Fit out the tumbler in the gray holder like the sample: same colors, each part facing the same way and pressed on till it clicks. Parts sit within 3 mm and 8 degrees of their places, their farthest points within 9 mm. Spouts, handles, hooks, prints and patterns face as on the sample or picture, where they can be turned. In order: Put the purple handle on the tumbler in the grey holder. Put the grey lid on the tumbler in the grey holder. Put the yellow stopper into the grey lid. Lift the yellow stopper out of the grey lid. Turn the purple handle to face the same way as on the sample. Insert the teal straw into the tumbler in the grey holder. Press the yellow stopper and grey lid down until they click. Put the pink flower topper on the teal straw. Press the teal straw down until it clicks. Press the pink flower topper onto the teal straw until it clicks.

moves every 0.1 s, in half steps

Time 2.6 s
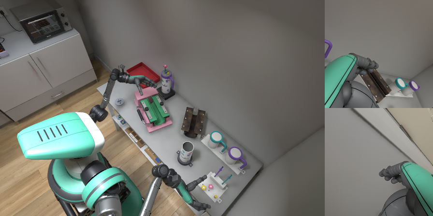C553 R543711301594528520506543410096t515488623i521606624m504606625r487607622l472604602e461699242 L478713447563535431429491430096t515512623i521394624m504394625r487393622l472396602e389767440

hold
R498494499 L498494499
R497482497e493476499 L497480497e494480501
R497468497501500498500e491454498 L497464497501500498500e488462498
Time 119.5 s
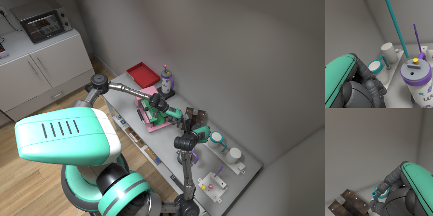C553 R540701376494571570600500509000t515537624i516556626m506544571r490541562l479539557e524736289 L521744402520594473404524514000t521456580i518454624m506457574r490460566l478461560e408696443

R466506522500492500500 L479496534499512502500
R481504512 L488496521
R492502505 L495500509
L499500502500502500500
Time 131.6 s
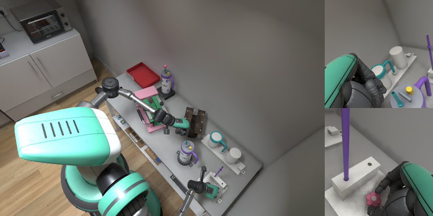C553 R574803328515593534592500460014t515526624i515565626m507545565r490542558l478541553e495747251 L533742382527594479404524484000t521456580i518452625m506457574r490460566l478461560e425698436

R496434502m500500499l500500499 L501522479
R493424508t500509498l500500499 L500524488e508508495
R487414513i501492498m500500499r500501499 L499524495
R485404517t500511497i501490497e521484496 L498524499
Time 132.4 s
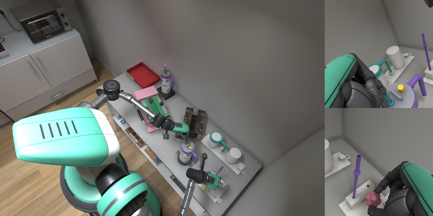C553 R568766333515593534592500460014t515526624i516565625m507545563r490543556l478541551e503742251 L533747379529593479405526484000t521456580i517452625m506457574r490460566l478461560e426701435

R488402523e539492528 L499552502
R489408522 Li499500500
R493420519
R495438516
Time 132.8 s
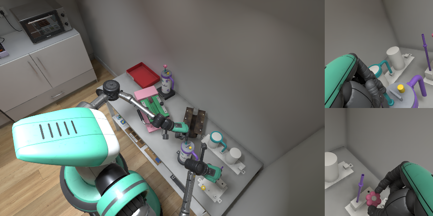C553 R564746336515593534592500460014t515526624i516565625m507545563r489543556l478541551e511740257 L533747379530593479405527484000t521456580i517452625m506457574r490460566l478461560e426701435

R497458512
R502476508
R506490506
hold
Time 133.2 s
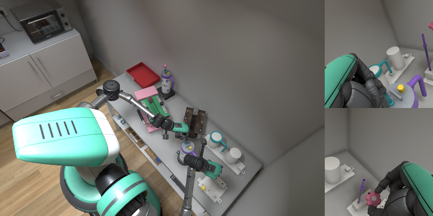C553 R563740338515593534592500461014t515526624i516565625m507545563r489543556l478541551e514739261 L533747379530593479405527484000t521456580i517452625m506457574r490460566l478461560e426701435

Li500499500
hold
hold
Li499498501
R507504504
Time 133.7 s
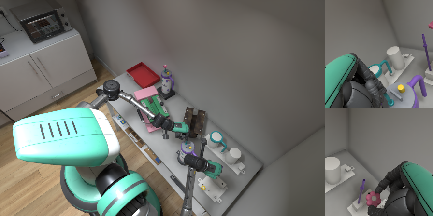C553 R563740338515593534592500461014t515526624i516565625m507545563r489543556l478541551e514739261 L533747379530593479405527484000t521456580i517453624m506457574r490460566l478461560e426701435

R511504504
R511504504 Li499498501
R510504503
hold
Li500499500
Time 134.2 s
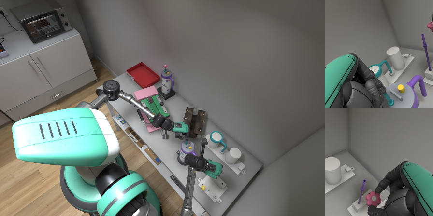C553 R564740338515593534592500461014t515526624i516565625m507545563r489543556l478541551e514739261 L533747379530593479405527484000t521456580i517451625m506457574r490460566l478461560e426701435

Li500500499
L500546500
L500540500i499497501
R503504507 L500526500i500501500
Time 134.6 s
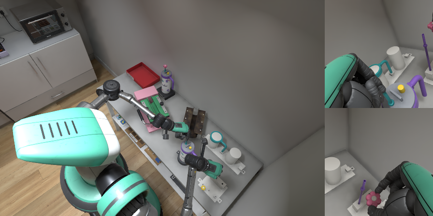C553 R564740338515593534592500461014t515526624i516565625m507545563r489543556l478541551e514740261 L533747379529593480405527484000t521456580i517451624m506457574r490460566l478461560e426701435

R496502511 L500512500i500502500
R485502521 L502494501
R473500533 L502474501
R458500547 L493462515499506502500
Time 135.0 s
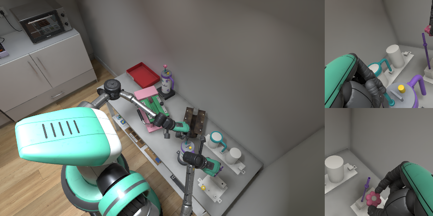C553 R561741342514593534592500461014t515526624i516565625m507545563r489543556l478541551e515741265 L533745379526594479404523484000t521456580i517452624m506457574r490460566l478461560e427699435

R442500558t502511497i501489497e515504549 L478464536500514500500e464464521
R434498570501498498500e550454530 L468476558500520500500e444464527
R435498568e582402515 L462486566500526500500
R442500561e586380519 L462494571499528502500
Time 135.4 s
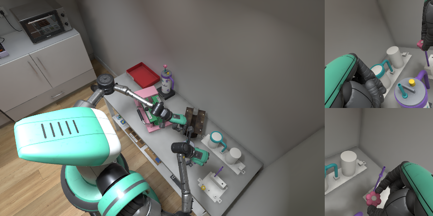C553 R548740356516593534592499462014t516526624i515565625m507545563r489543556l478541551e524732272 L527740389523594476403523497000t521456580i517453624m506457574r490460566l478461560e417693440

R442504558e571386545 L464496572499526502500
R442500561e552400564 L466494568498524499500i500499500
R449500553500500504500e535422563 L469496556499522497500
R459500541e520444552 L474496543500518500500i500500501
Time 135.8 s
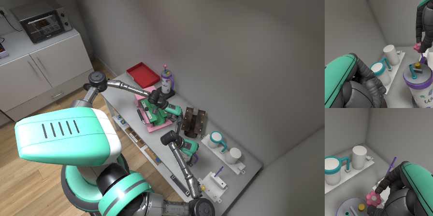C553 R537740368515593534592499461013t516526624i515565625m507545563r489543556l478541551e536712284 L520738402520594472404524513000t521456580i517452624m506457574r490460566l478461560e406692443

R473500526501500503500e510466534 L483498527500512500500
R485500514e504482521 L492500514500508500500
L497500505
hold
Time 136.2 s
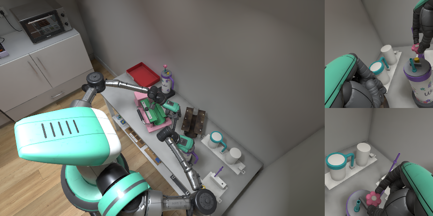C553 R533741372515593534592500461013t516526624i515565625m507545563r489543556l478541551e537707289 L518738406518594471405524519000t521456580i517453624m506457574r490460566l478461560e404694443

R500500500
hold
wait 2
R498498499
R494498499e502492501
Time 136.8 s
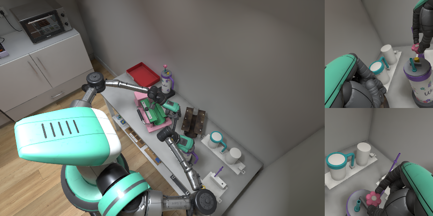C553 R533741372514593534592500461013t516526624i515565625m507545563r489543556l478541551e537707289 L518738407518594471405524519000t521456580i517453624m506457574r490460566l478461560e404694443

R494498499e503492499
Rt500511497e502494501
R498500499
hold
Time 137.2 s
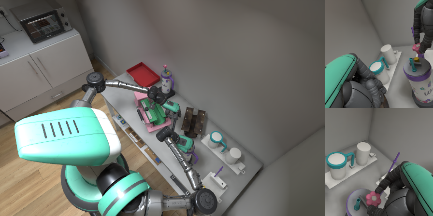C553 R532740372514593534592500461013t516526624i515565625m507545563r489543556l478541551e537706289 L518738406518594471405524519000t521456580i517453624m506457574r490460566l478461560e404694443

hold
R504500512500498500500
R509500528500496500500
R510500534500496500500
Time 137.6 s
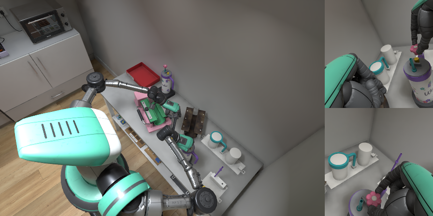C553 R533740374514593534593500462013t515526624i515565625m507545563r489543556l478541551e537706291 L518738406518594471405524519000t521456580i517453624m506457574r490460566l478461560e404694443

R509502528
R507506516500498500500
R501510505
R500512500
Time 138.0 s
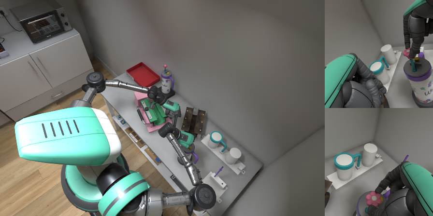C553 R534742378513593534593500464013t515526624i515565625m507545563r489543556l478541551e537706294 L518738407518594471405524519000t521456580i517453624m506457574r490460566l478461560e404694443

R498514499
R500510500
hold
hold
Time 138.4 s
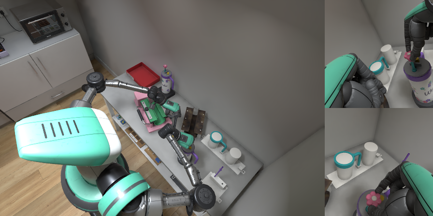C553 R534744378513593534593500464013t515526624i515565625m507545563r489543556l478541551e537707294 L518738407518594471405524519000t521456580i517453624m506457574r490460566l478461560e404694443

hold
R499502497
R499504497
R500506500
R500508500
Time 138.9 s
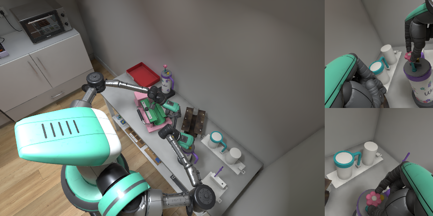C553 R534745378513593534593500464013t515526624i515565625m507545563r489543556l478541551e537708293 L518738406518594471405524519000t521456580i517453624m506457574r490460566l478461560e404694443

R500508500
Rt500508498i502491498
R500502500t500503499i501497499
Rt500499500i500501500
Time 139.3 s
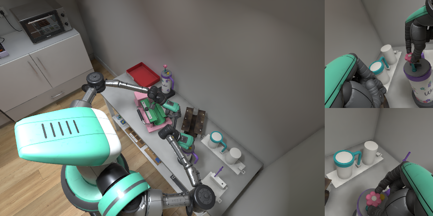C553 R534746378513593534593500464015t515525624i515566625m507545563r489543556l478541551e537708293 L518738406518594471405524519000t521456580i517453624m506457574r490460566l478461560e404694443

Rt500499500i499502500
Rt500498500i499502500
Rt500498500i500502500
Rt500495500i500507500m500500502r500499501l500499501
Rt500494500i500508500m500499506r500499502
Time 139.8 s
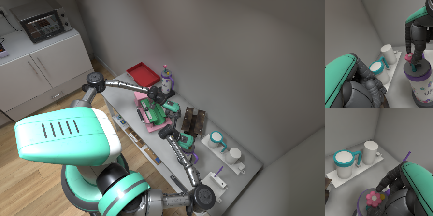C553 R534746378513593534593500464022t515521624i515571625m507544564r489542556l477541551e537708293 L518738407518594471405524519000t521456580i517453624m506457574r490460566l478461560e404694443

Rt500496500i500506500m500498507r500498506l501498505
Rm499499507r500499504l501499504
Rt500498501i500502500m499500505l501498504
R499500495501498498500t500495501i500505500r501498503l501500504
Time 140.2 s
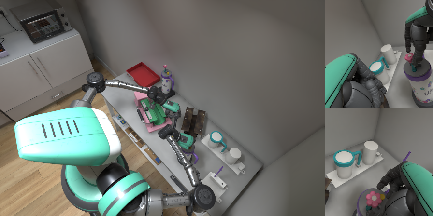C553 R534746378513593534593500464027t515517624i515576625m506543572r490541561l478539556e537708293 L518738407518594471405524519000t521456580i517453624m506457574r490460566l478461560e404694443

R497504489503494499500m500501502r501498503l501500504
R496510484508490498500t500497500r500499503 L504500493
R498514480515486495500m500500501 L512500484502502501500
R503518483523486493500r500501501 L526498469502504501500
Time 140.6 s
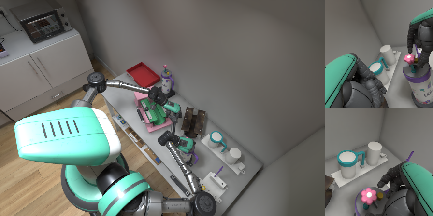C553 R533748375513590542596500471033t515514625i515580625m506544574r490539565l479539560e537709286 L519738405517594471405523520000t521456580i517453624m506457574r490460566l478461560e405694443

R508520486530488493500r500501501 L538498453500506500500
R510522492533490492500r500501501 L549500438500508500500
R510522495530492493500e490502443 L554500430500510500500e572498478
R509524496527492493500r500500501e490500454 L552498433500510500500e568496476
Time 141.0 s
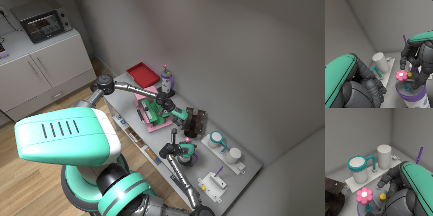C553 R536752375514577562598500478033t515514625i515580625m506543574r490540566l479539560e535710273 L529738391515594470406523526000t521456580i517453624m506457574r490460566l478461560e418694440

R507524497522494495500 L544498447500508500500e553498478
R503526499514496497500 L529500464e535500484
R502526501 L516498477499502497500e523500488
R499524502 L506498490
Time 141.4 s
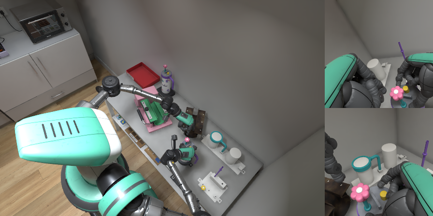C553 R536757375514572568598500480033t515514625i515580625m506543574r490540566l479539560e534711268 L535738385514594469407523529000t521456580i517453624m506457574r490460566l478461560e426694436

R499518502
L500500500
hold
hold
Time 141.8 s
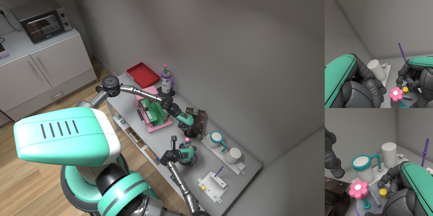C553 R536758375514571569598500480033t516514625i515580625m506543574r490540566l479539560e533712268 L535738384515594469407524529000t521456580i517453624m506457574r490460566l478461560e427694436

Rt498499500
hold
hold
Rt497499500
L502500501
hold
Ri499501500
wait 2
Rt496499500 L498504496
L496510491
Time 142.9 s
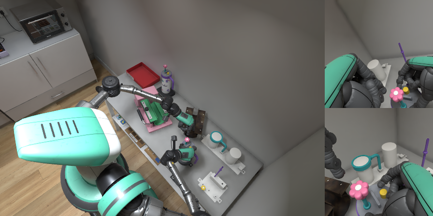C553 R536758375514571569598500480033t516514625i515580625m506543574r490540566l479539560e533712268 L535738384515594469407524529000t521456580i517453624m506457574r490460566l478461560e427694436

Rt496499499 L494516482499500502500
L494518480
L494522482
L495522490
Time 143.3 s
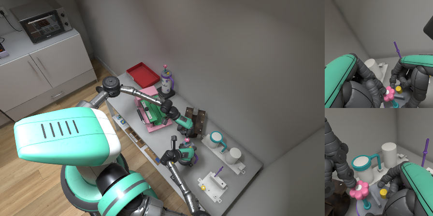C553 R536758375514571569598500480033t515513624i515580625m506543574r490540566l479539560e533712268 L533742380514594469407523529000t521456580i517453624m506457574r490460566l478461560e427695436

L498522496
L500524500
Ri500501500 L500528500
L499538502
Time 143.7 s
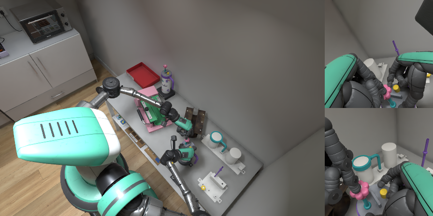C553 R536758375514571569598500480033t515514624i515581625m506543574r490540566l479539560e533712269 L533744380515594469407525529000t521456580i518454624m506457574r490460566l478461560e427696436

Rt496498501 L499544502
L497548501
L497550501i499497501
Ri500499500
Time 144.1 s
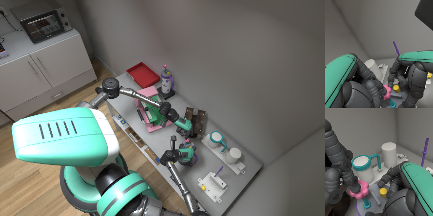C553 R536758375514571569598500480032t516515625i515581625m506543574r490540566l479539560e533712269 L533744380517593468408527528000t521456580i518455624m506457574r490460566l478461560e427697436

R505504503t495496500 L507504504499500502500i499496501
R505504503500500500500
Rt495496500 L509504501i499496501
R502504501 Li499497501
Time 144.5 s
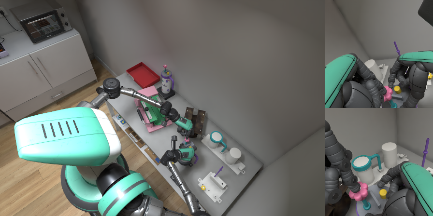C553 R537758375514571569598500480034t515513625i515580625m506543574r490540566l479539560e533712268 L534744380517593468408526528000t521456580i518455624m506457574r490460566l478461560e427697436

Li499497501
Rt496498499 L499504502i499496501
L499502502i499496501
L496496500
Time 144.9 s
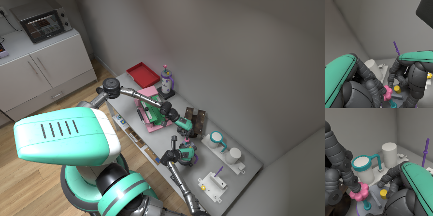C553 R537758375514571569598500480034t514512624i515580625m506543574r490540566l479539560e533712268 L534744380517593468408526528000t521456580i517453624m506457574r490460566l478461560e426697436

L490484501
Rt497499500 L488468509
Rt497500500 L482460529502496501500i500498501
L470468554502494501500e455478520
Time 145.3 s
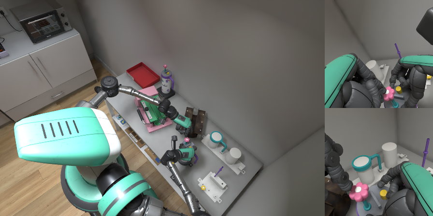C553 R537758375514571569598500480035t514512624i515580625m506543574r490540566l479539560e533712268 L531739382516593468407526528000t521456580i517453624m506457574r490460566l478461560e423695438

L458480577502492501500i500499500
Rt497500500 L451488585501492503500
R500500500 L453494582501492503500
R500492500 L461496568501494503500
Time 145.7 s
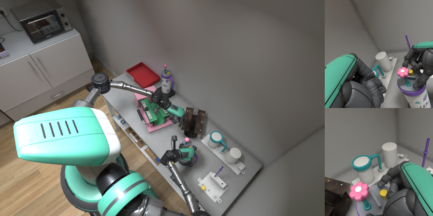C553 R536758375514571569598500480034t514513624i515580625m506543574r490540566l479539560e533712268 L522736399518594470406525522000t521456580i517452624m506457574r490460566l478461560e410694442

R500478496t498500500 L472496551501494503500
R498458487t501501500 L482498534
R501438482500506500500t502501500 L489498519502498501500e489492503
R508420484500514500500t502501500
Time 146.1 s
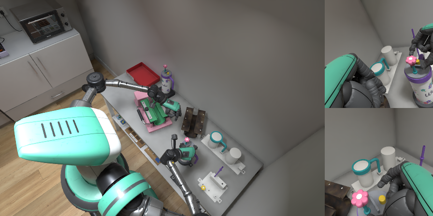C553 R537750373515571569598500479034t513513624i515580625m506543574r490540566l479539560e533709266 L518735407517594471405524519000t521456580i517452624m506457574r490460566l478461560e404693443

R514412488499520502500t502500500e511472513
R521408492500526500500e513470529
R523416493500528500500t501500500
R519432495500524500500
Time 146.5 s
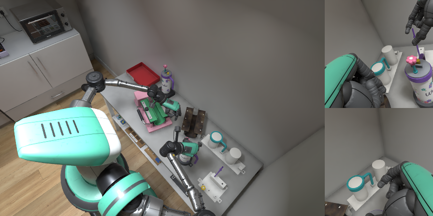C553 R541732370526571565593500463034t515513624i515580625m506543574r490540566l479539560e536704270 L518735407517594472405523519000t521456580i517452624m506457574r490460566l478461560e404693443

R515448498500516500500 L500500500
R511466497500510500500
R505480499500506500500
R503490499500504500500
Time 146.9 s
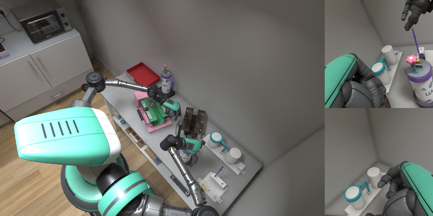C553 R543724370531571563589501455034t515513624i515580625m506543574r490540566l479539560e537702274 L518735407517594472405523519000t521456580i517452624m506457574r490460566l478461560e404693443

hold
hold
hold
hold
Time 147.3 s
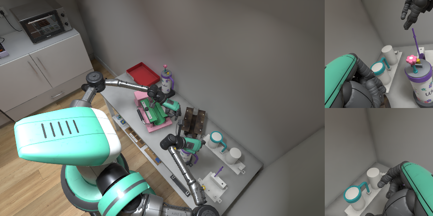C553 R544724370532571562589501454034t515513624i515580625m506543574r490540566l479539560e537702274 L518735407517594472405523519000t521456580i517452624m506457574r490460566l478461560e404693443

hold
L498500499
hold
hold
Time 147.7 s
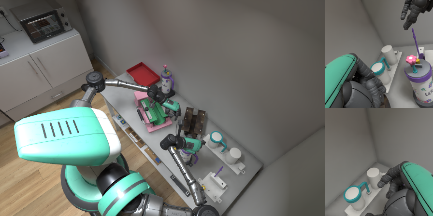C553 R544724370532571562589501454034t515513624i515580625m506543574r490540566l479539560e537702274 L517736407517594472405523519000t521456580i517452624m506457574r490460566l478461560e404693443

done
